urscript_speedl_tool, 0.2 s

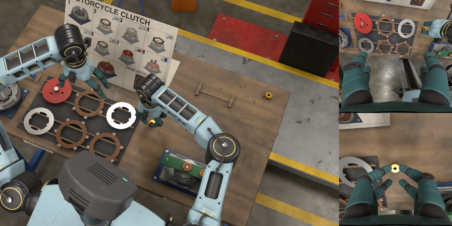R -46 1411 675, 0 100 0, 90 0 -43, 15, tips 18 -15 131, 19 15 131, -19 15 131, -19 -15 131. L -243 1158 665, 0 100 0, 96 0 -29, 112, tips 19 66 131, 19 -66 131, -19 -66 131, -19 66 131. Base. Camera 1466, 1 90 44, 100 -1 0

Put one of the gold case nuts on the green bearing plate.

speedl(in_tool([0.002, 0.000, 0.019, 0.00, 0.00, 0.00]), a=5) # right
rq_move(221) # right
set_thumb([0.000, 0.000, 0.000]) # right
set_index([0.000, 0.000, 0.000]) # right
set_middle([0.000, 0.000, 0.000]) # right
set_ring([0.000, 0.000, 0.000]) # right
speedl(in_tool([0.000, 0.000, 0.000, 0.00, 0.00, 0.00]), a=5) # left
rq_move(0) # left
set_thumb([0.000, 0.000, 0.000]) # left
set_index([0.000, 0.000, 0.000]) # left
set_middle([0.000, 0.000, 0.000]) # left
set_ring([0.000, 0.000, 0.000]) # left
set_base([0.000, 0.000, 0.00])
